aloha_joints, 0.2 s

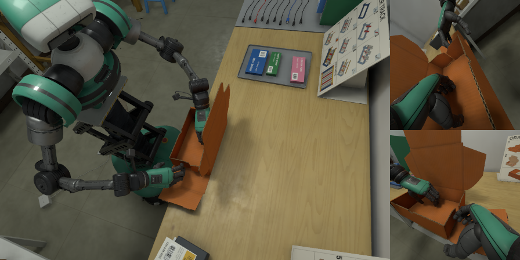R joints -7 38 10 121 72 -63 16, 425 -208 50, -8 64 -76, 99 12 0, 63, tips 15 8 124, 21 85 125, 4 86 125, -13 86 122, -27 89 109. L joints 49 22 -51 94 56 -67 -31, 505 -27 17, 15 2 -99, -22 98 -1, 63, tips 10 -9 124, 19 -88 125, 4 -86 125, -12 -87 122, -28 -89 109. Torso joints 231. Base. Camera 745 -468 889, -29 44 -85, 94 31 -15
[0.851, 0.383, -0.885, 1.643, 0.980, -1.173, -0.542, 0.65, 0.010, -0.009, 0.124, 0.019, -0.088, 0.125, 0.004, -0.086, 0.125, -0.012, -0.087, 0.122, -0.028, -0.089, 0.109, -0.114, 0.656, 0.178, 2.114, 1.255, -1.107, 0.271, 0.66, 0.015, 0.008, 0.124, 0.021, 0.085, 0.125, 0.004, 0.086, 0.125, -0.013, 0.086, 0.122, -0.027, 0.089, 0.109, 0.231, 0.000, 0.000, 0.000]

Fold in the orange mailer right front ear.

[0.838, 0.381, -0.895, 1.615, 0.981, -1.163, -0.561, 0.65, 0.015, -0.008, 0.124, 0.021, -0.085, 0.125, 0.004, -0.086, 0.125, -0.012, -0.087, 0.122, -0.028, -0.088, 0.109, -0.143, 0.615, 0.144, 2.184, 1.145, -1.066, 0.378, 0.67, 0.015, 0.008, 0.124, 0.021, 0.087, 0.125, 0.004, 0.087, 0.125, -0.013, 0.086, 0.122, -0.027, 0.089, 0.109, 0.231, 0.000, 0.000, 0.000]
